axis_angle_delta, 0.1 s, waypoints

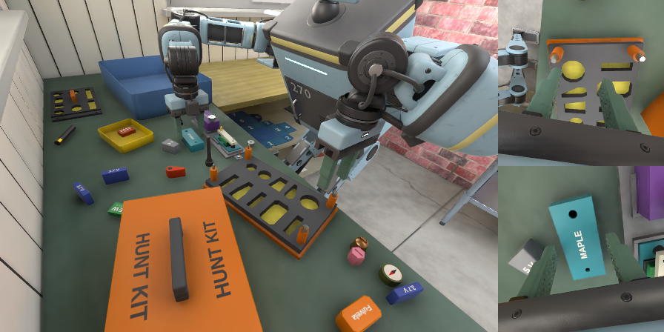R 503 -114 41, 0 -1 -100, -100 0 0, 57. L 385 320 136, -1 1 -100, 100 0 -1, 45. Base. Camera 725 497 419, -47 -63 -62, -83 56 7

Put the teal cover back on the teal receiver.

right position: 0.0 0.0 -1.4; rotation: 0.96 -0.28 0.00 0.6
left position: 0.0 -0.1 0.1
base: 0.0 0.0 0.0
